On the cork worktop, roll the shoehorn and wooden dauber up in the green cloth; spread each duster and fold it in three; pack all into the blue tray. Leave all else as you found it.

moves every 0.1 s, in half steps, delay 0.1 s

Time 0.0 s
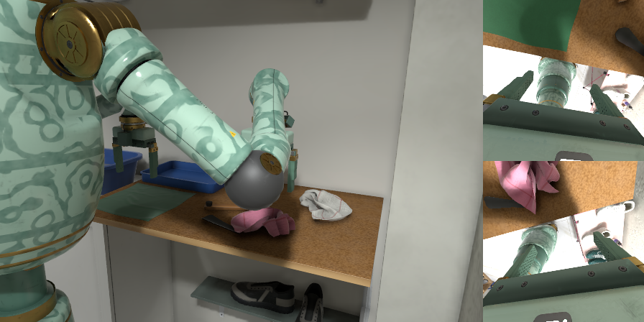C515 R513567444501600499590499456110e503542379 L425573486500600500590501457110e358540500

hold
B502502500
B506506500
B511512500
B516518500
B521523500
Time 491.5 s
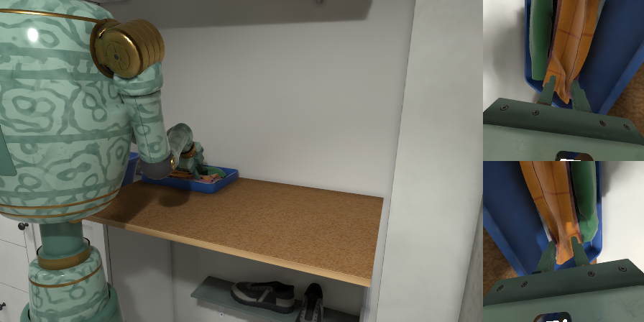C515 R459602580525579556533439572030e443562477 L421601597526579556466562429030e338547548

R493496487 L493496485
R493496485 L493494485
R493492485 L493492485
R492490483498500500500 L492490483498498500500
R490488483496500502500 L492488483496500500500
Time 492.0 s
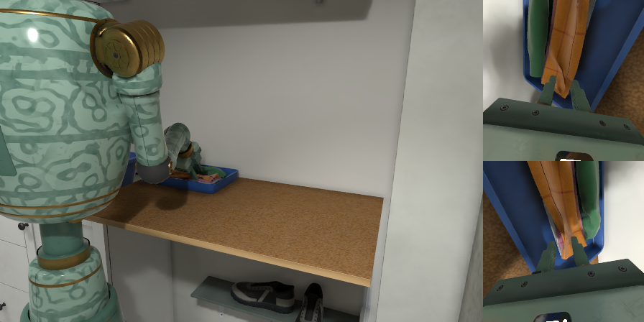C515 R458600576526579556533439572030e441564473 L419600594526579556466562429030e335548547

R492484483494500503500 L493482485494500503500
R493478485492500503500 L493478485492500505500
R493470485485500507500e517492517 L492470483485500507500
R492462483479500510500 L492462483477500510500
R493460485475500510500 L495460486475500512500
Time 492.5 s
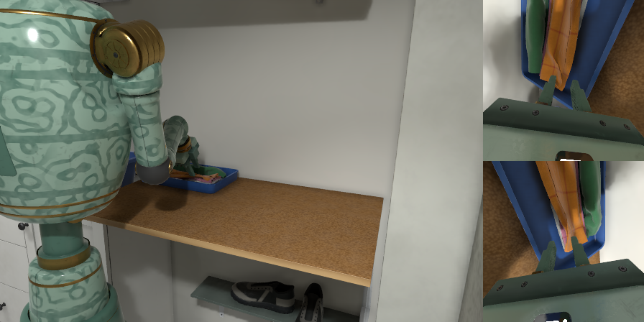C515 R455595571523584550535445576030e443564473 L417595589523584550465555424030e333548548

R495462490475500512500 L495462490477500512500
R497466494477500512500 L497466494477500510500
R500468498477500510500 L500470498477500510500
R500474500481500508500 L500476500481500510500
R500480500485500507500 L500480500487500507500
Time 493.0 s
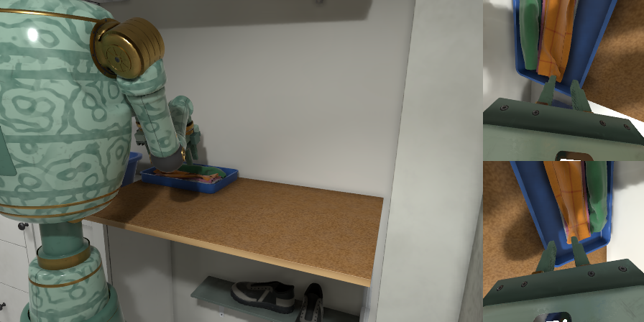C515 R454585569514594530540467586030e449557484 L416585587514594530461533414030e339543552

L500488500492500505500
hold
R500498500
R500498500
hold
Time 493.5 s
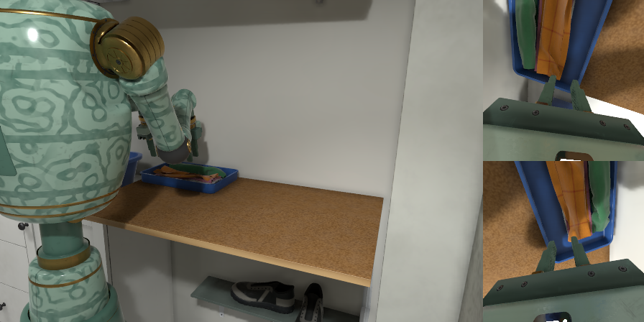C515 R454583569511597524541474587030e452554488 L416582587511597524459526412030e342541554

hold
R503504512498500502500 L497496492498500500500
R508510525494500503500 L493492485496500502500
R511514535492500503500 L490488481494500503500
R513514539492500503500e500464542 L490486479492500503500
R514516541492500505500 L488486475490500505500
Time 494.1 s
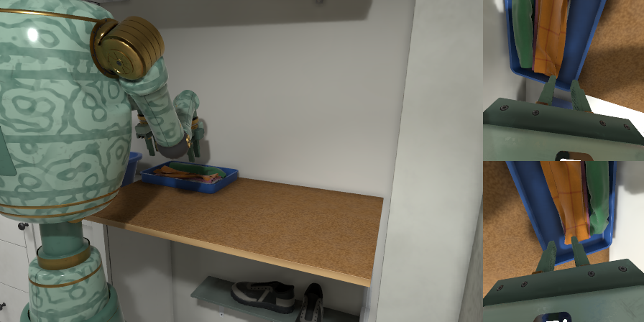C515 R456585574510598520541478588030e451551493 L415581584510597521459523412030e341540554

R513518539492500505500 L488486473490500505500
R509520533492500505500 L488486475490500505500
R508522525494500503500 L488486477490500505500
R506526520496500502500 L490488477492500505500
R505530514 L490488477492500505500
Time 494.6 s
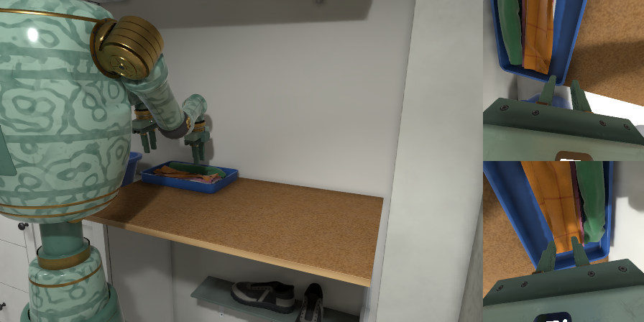C515 R459591583506599512542487590030e450539505 L411577578506599513458514410030e340539555

R503532510498500500500 L490488479490500505500
R503530506496500500500 L490488481490500503500
R500526500496500502500 L492490483494500503500
R497522494496500502500 L495492484494500503500
R499520492496500502500 L497494488494500503500
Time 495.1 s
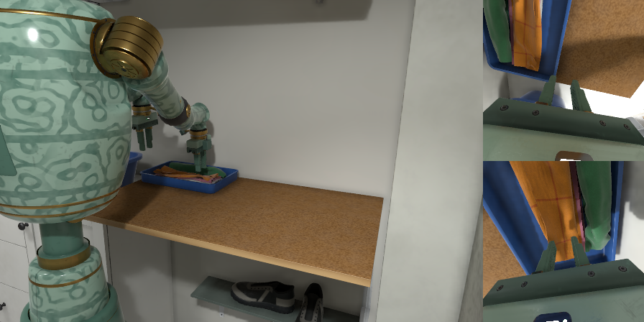C515 R460599585504600508542491590030e449530510 L409575573503600506458507409030e338536557

R499518492496500502500 L497494492496500502500
R499516494 L495496494496500502500
R497514492498500500500 L497498494
R497512492496500500500 L497498494498500500500
R497510492 L498498496498500500500
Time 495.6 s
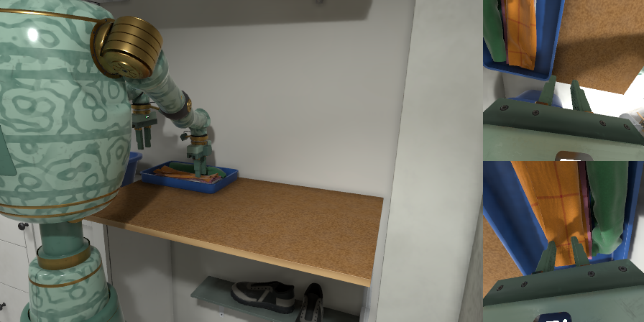C515 R459604583502600505542494591030e449527512 L408574571501600502458502409030e338535558

R497508492498500502500 L498498498498500502500
R497508492 L500498498498500502500
Re500494504 L500498498
hold
hold
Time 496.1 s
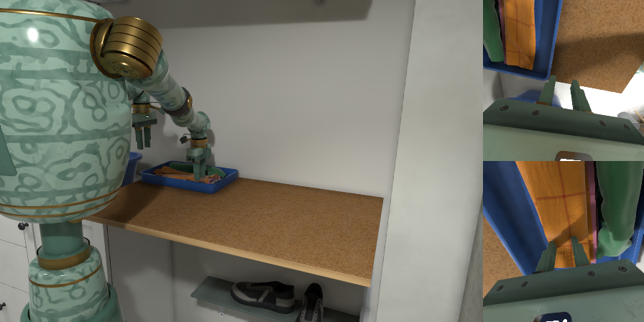C515 R459607582501600504542496591030e450523514 L408573570500600500458500409030e339534559

hold
hold
hold
R500494500e498516498
R500488500e495528492
R500484500e493532487
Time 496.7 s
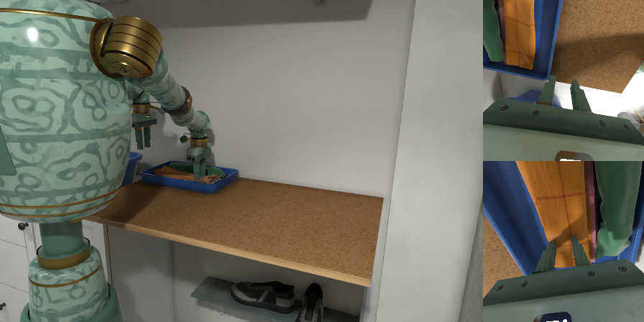C515 R459606582501600504542496591030e450524514 L408573570500600500458500409030e338534559

R500480498e491532489
R500478496e493528489
R500474496e495524488
R499468494e497524486
R499460488e499530484
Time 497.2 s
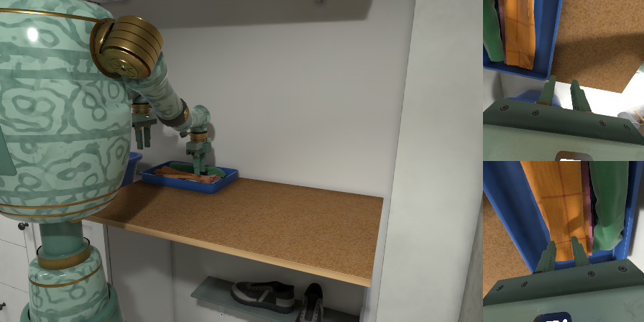C515 R459600582501600504542496591030e448532510 L408573570500600500458500409030e338534559

R502450478e504538476
R503442468e512540471
R504444457498500500500e519538468
R506452453e529534467
R509458443 L500500498
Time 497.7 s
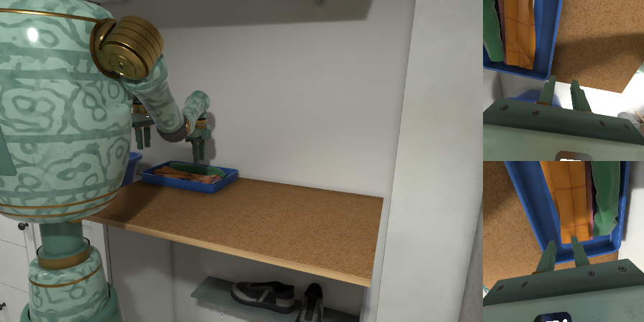C515 R460586574502600504542496591030e450542502 L408573570500600500458500409030e338534559

R511460437
R514464431496500502500e574520455
R514470431e582508455
R514478435
R515484440496500500500
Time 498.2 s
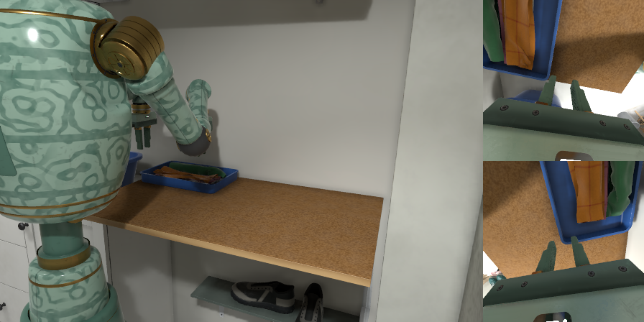C515 R463576557501600503542497591030e466549490 L408573570500600500458500409030e338534559

R515488444494500503500
R516488450
R514490459496500500500
R511494467496500500500
R508496481
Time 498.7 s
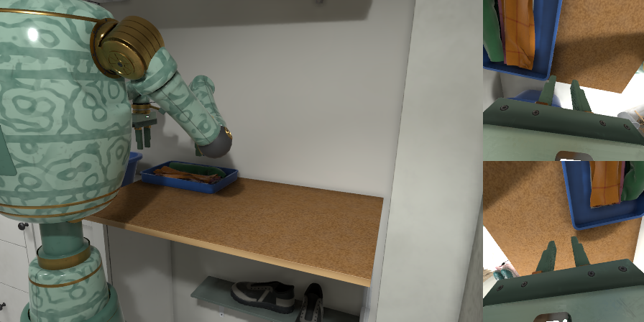C515 R466573544501600501542499591030e481548481 L408573570500600500458500409030e338534559

R503498494
hold
hold
R497496494500500500540 L497496494500500500540
R495494490500500500540 L495492490500500500540
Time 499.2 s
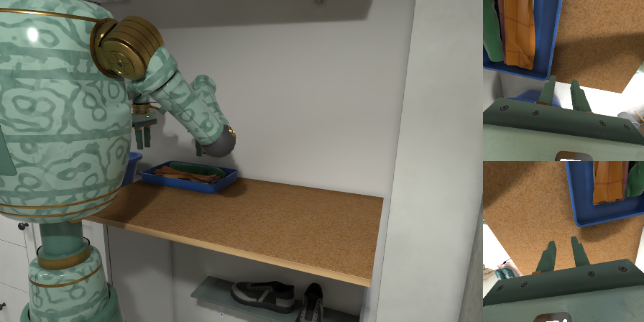C515 R466573543500600500542500591032e483547479 L408573570500600500458500409030e338534559

R495490486500500500540 L493488487500500500540
R495488484500500500540 L492486483500500500540
R492488483 L492486483500500500536
R492490483 L492488483
R495492486 L493488487
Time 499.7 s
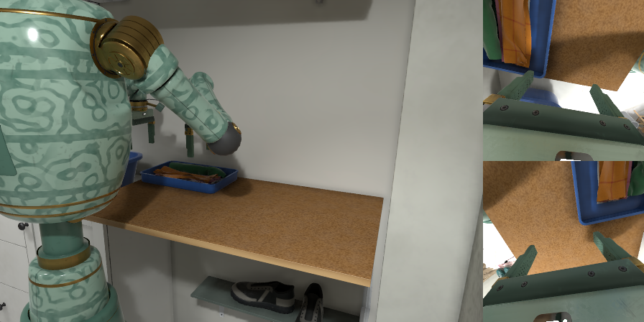C515 R465570539500600500542500591110e487545477 L406570566500600501458501409110e336532560

R495494490 L495490490
R497496494 L497496494
hold
L500500498
hold
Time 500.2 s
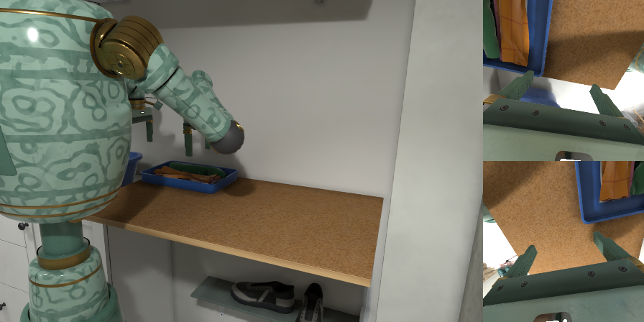C515 R464569537500600500542500591110e489544477 L405569564500600501458501409110e335531561

hold
hold
hold
hold
hold
